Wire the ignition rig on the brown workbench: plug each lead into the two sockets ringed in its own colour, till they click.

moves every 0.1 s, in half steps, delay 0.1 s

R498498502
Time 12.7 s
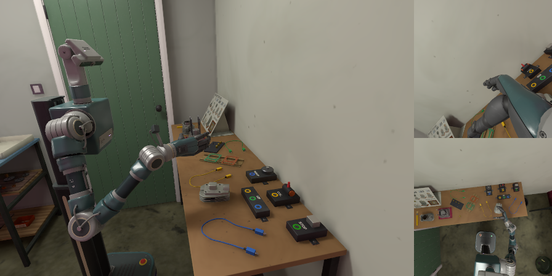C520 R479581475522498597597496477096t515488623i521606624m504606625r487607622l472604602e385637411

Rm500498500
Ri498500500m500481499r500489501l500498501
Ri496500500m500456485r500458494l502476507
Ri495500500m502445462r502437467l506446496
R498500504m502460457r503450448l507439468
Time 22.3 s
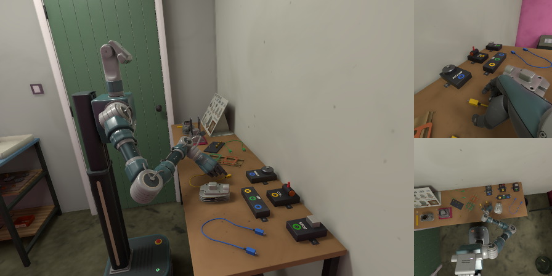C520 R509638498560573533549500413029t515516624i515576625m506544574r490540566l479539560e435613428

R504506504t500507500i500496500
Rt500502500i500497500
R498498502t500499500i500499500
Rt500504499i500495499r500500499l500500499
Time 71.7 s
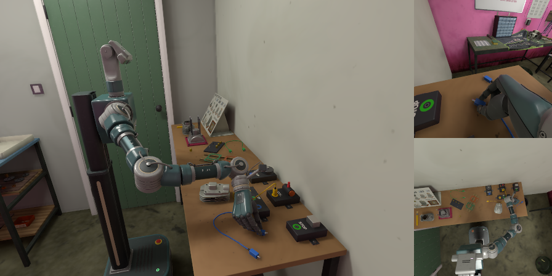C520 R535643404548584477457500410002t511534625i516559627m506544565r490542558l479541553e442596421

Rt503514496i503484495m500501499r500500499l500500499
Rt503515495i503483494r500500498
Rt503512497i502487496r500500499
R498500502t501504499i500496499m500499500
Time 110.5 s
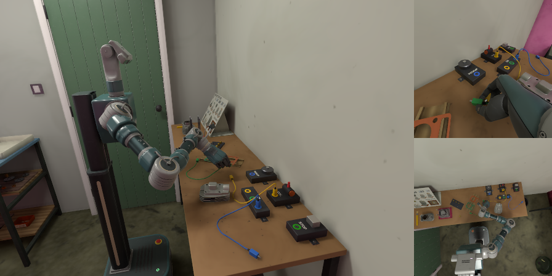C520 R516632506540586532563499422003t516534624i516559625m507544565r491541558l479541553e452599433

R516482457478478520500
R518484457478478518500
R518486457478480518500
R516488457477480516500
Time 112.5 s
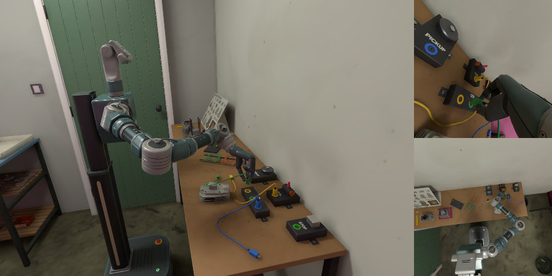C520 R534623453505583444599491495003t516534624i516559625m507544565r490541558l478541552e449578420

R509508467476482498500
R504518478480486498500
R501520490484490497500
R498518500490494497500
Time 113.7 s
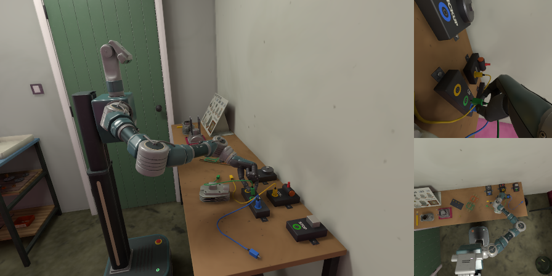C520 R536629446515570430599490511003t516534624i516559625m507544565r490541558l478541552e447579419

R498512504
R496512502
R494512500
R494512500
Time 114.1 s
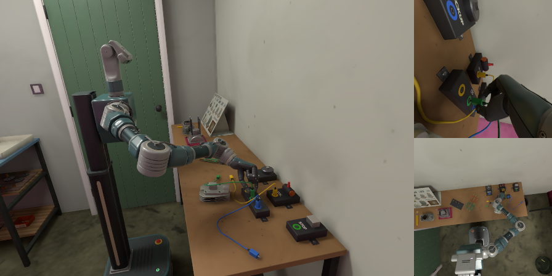C520 R536632446514569429599491511003t516534624i516559625m507544565r490541558l478541552e448580419

R496512500
R496512502t502508498r500501499
Rt503510497i501491497m500501499
Rt503511497i502489497m500501498r500501499
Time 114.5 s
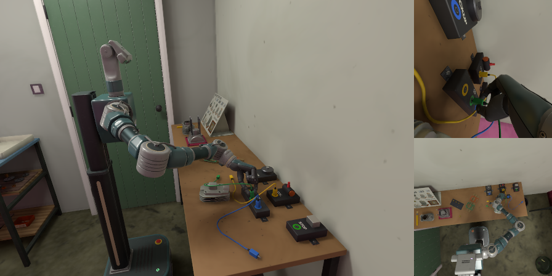C520 R536633446514569429599491511003t515534624i516559625m507545565r490542557l478541552e448581419

Rt503513496i502488496r500501499l500500499
Rt503514496i502486496
Rt503515495i502485495
hold
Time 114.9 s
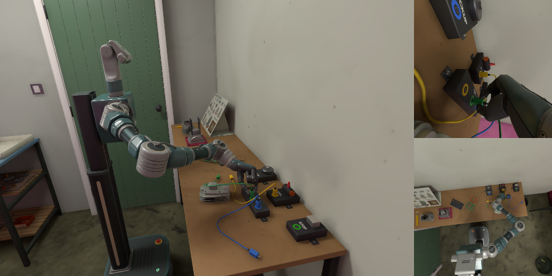C520 R536633446514569429599491511002t516535624i516559625m507545563r490543556l478542551e448581419

R498506500500500504500t503518494i503482493
R498512498499500510500t504524490i505475489
R496516498499500516500t504525489i505474488
R496518498499500518500t504525489
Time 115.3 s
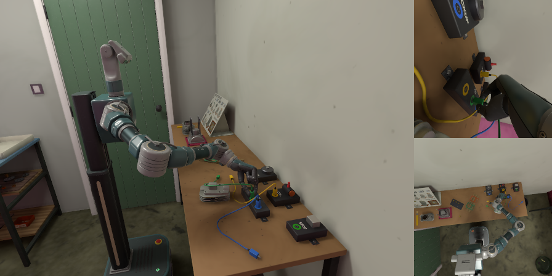C520 R536633446510569428599496511001t515536624i516559625m507545563r490543556l478542551e449581420

R494522498501500518500
R494520498501500514500
R490516499499500510500
hold
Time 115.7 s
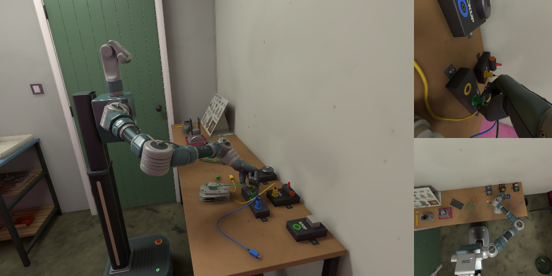C520 R536634446505569428599505511000t515537623i516560626m507545563r490543556l478542551e450581421

Rt504523491
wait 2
R488520499t505526488i506468484
R488522497t505527487
R488524497t504529486
hold
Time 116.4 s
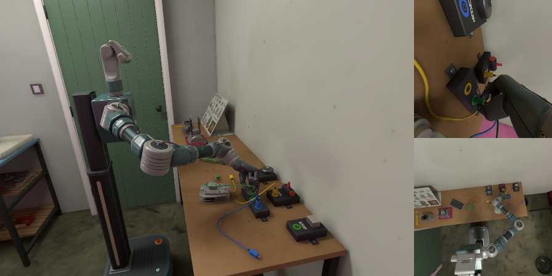C520 R536635446505569428599504511000t515538623i516560626m507545563r490543556l478542551e450581421

hold
R492512499
R494502500
R496496502
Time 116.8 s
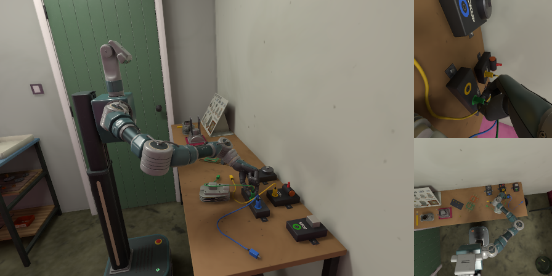C520 R536634446504569428599505511000t516538624i516560626m507545563r490543556l478542551e450581421

R498490502
R498490502
hold
R496492504
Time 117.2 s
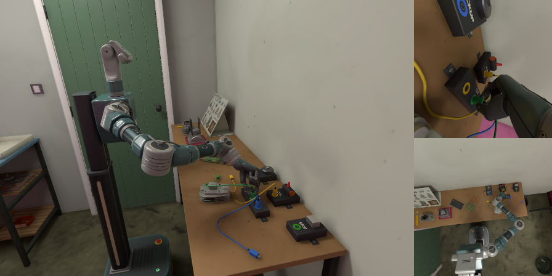C520 R536634445503569428599507511000t518537624i516560626m507545563r490543556l478542551e450580421

Rt500529486
hold
hold
R498496502t499515494i502483494
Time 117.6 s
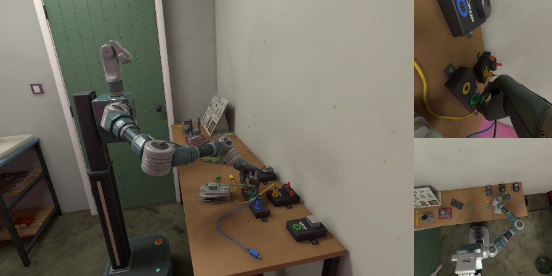C520 R536634446503569428599507511000t518537624i516560626m507545563r490543556l478542551e450580421

R496498502t501500500i500499500
R496498502t500499500i500501500
Rt500499500i501501500
Rt499499499i500501499
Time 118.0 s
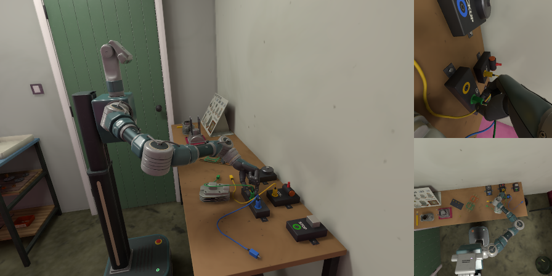C520 R536633445503569428599506511004t519535624i516562626m507545563r490543556l478542551e450580421

R498498502t499501500i500499500
R497492508t499494500i500505500m500500502r500499501l500499501
R497484516t497487500i499509499m500501504r500498504
R496472526504500500500t497489500i499508499m500500505r500499503l501498505e510486505
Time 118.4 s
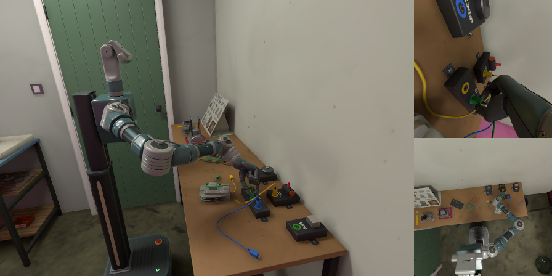C520 R536632447503569428599506511012t517529624i516567626m507545565r490542558l478541552e451580422

R493466534510500501500i499504500m499500506r500499507l501499504
R489470535520502502500m499499505r500499505
R487480535530502502500r500499505l500500504
R485488533534502501500i500499500m500500502r500500502
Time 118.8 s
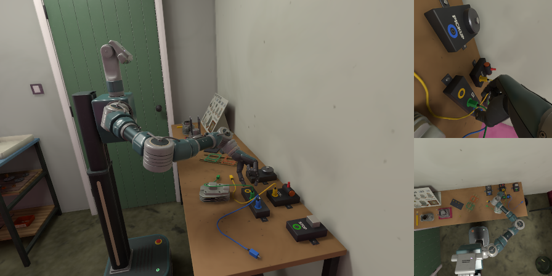C520 R534626454502579439599506511020t515523624i515571626m506544571r490540564l478539556e451577421

R481496533536502501500m500500502r500500502l501499502
R479500532538502503500l501500501
R479502532538502503500
R479504532538502503500m500499501l500500501
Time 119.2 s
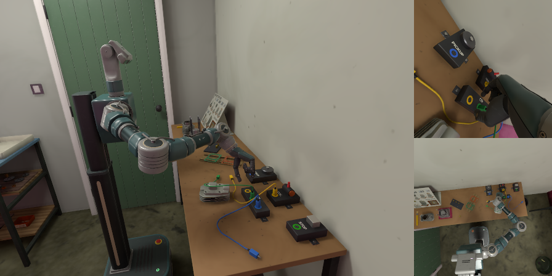C520 R531627462500593463599504511020t515523624i515571626m506544573r490540566l479539559e447577418

R481506533538502503500
R479506530538502503500m500499501
R479506530538502501500m500500501
R479508530538502501500
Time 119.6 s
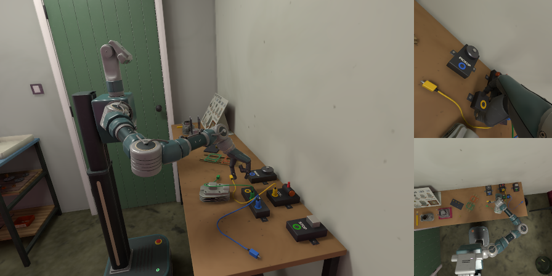C520 R527629470498600491599503511020t515523624i515571626m506543574r490540566l479539560e442577414

R479508530538502503500
R479506530538502503500
R477508532538502501500
R477508530538500501500
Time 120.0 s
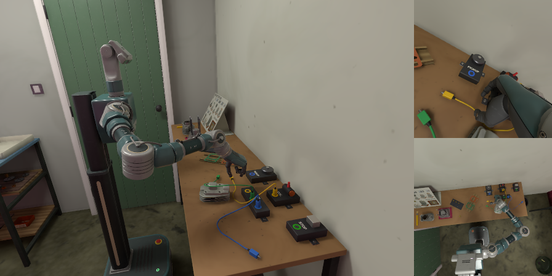C520 R522631478496598520599502511020t515523624i515571626m506543574r490540566l479539560e436577411

R477506530538500503500
R479508530538502503500
R483512531536502501500
R490516523532500501500
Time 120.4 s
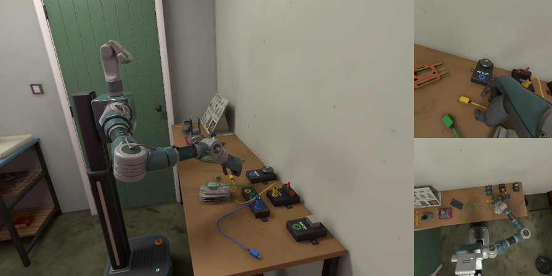C520 R518633485495588546599500510020t515523624i515571626m506543574r490540566l479539560e432578408

R497520518526500502500
R501518512518500501500e502504502
R499516510512500501500
R499510508506500499500
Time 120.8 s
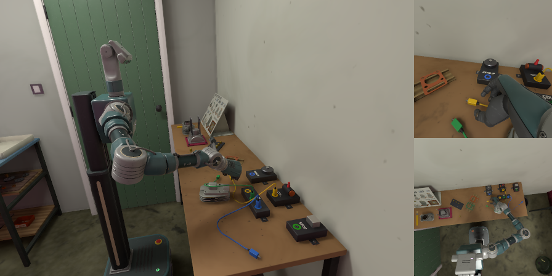C520 R519636488494580559599500511020t515523624i515571626m506543574r490540566l479539560e432579409

R497508508
R498502504500500500500
hold
hold
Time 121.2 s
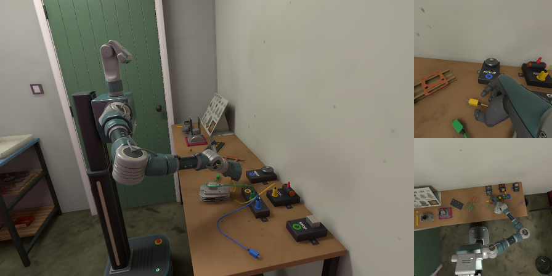C520 R519637489494580560599500511020t515523624i515571626m506543574r490540566l479539560e432580409

R499506510500498500500t500502501i500497500
R502514520500494500500t500502500i500496499
R506520525500492500500t500509499i501490498m500500498r500500498l500500498
R506524523500492500500t500502500i500498500m500501500r500500499l501500500
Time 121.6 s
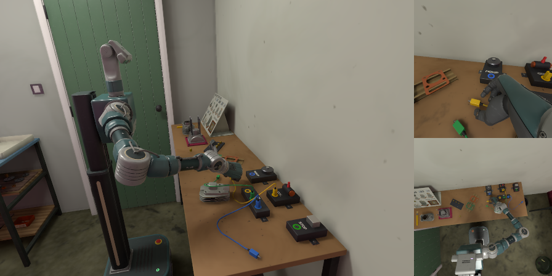C520 R520640492491580560599500514014t515526624i516566625m506543574r490540566l479539559e435583411

R503524516500494500500t500506499i500495499m500500499r500500499l500500499
R501520508500496500500t500497501i499504501m500500501r500500501l500500501
R500514504
R500508502
